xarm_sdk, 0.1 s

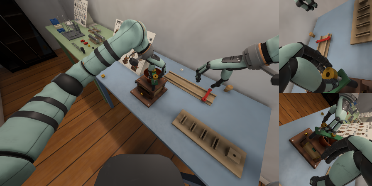R 405 -248 261, 1 -1 -100, 64 77 0, 38, tips 12 14 104, 18 64 105, 4 64 105. L 494 -77 206, 0 0 -100, 0 100 0, 21, tips 13 -23 104, 18 -56 106, 3 -56 105. Base. Head 0 43. Camera 167 -2 514, 60 0 -80, 0 -100 0
right.set_servo_cartesian([405.0, -247.8, 261.3, -179.8, 0.6, 140.5])
right.set_gripper_position(399)
right.move_thumb(12.4, 14.0, 104.1)
right.move_index(17.8, 64.3, 105.1)
right.move_middle(3.6, 64.5, 105.0)
left.set_servo_cartesian([494.3, -77.4, 206.2, 179.8, 0.1, -179.9])
left.set_gripper_position(218)
left.move_thumb(13.0, -22.5, 104.3)
left.move_index(18.2, -55.6, 105.6)
left.move_middle(3.1, -55.9, 105.1)
base.move(0.0, 0.0, 0.0)
head.move(0.0, 42.9)

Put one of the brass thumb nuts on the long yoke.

right.set_servo_cartesian([405.0, -248.0, 261.2, -179.8, 0.6, 140.5])
right.set_gripper_position(401)
right.move_thumb(12.3, 14.0, 104.0)
right.move_index(17.8, 64.2, 104.5)
right.move_middle(3.6, 64.6, 105.1)
left.set_servo_cartesian([494.2, -77.4, 206.0, 179.7, 0.2, -179.8])
left.set_gripper_position(65)
left.move_thumb(14.0, -31.6, 102.3)
left.move_index(17.2, -49.6, 103.6)
left.move_middle(4.1, -52.9, 104.1)
base.move(0.1, 0.1, 0.0)
